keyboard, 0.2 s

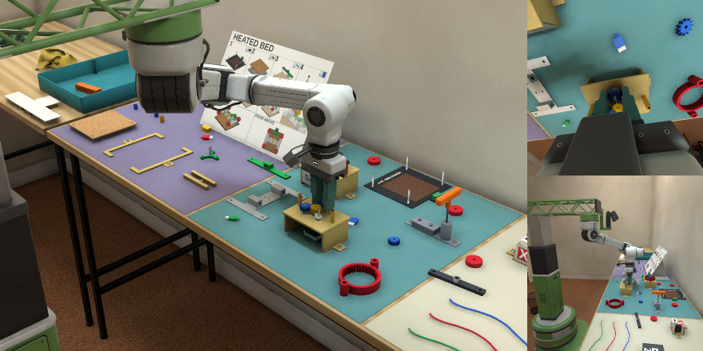R 113 852 1462, 0 100 0, 66 0 -76, 26. Base. Camera 934, -1 47 88, 100 3 0

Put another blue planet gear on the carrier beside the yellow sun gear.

> z15
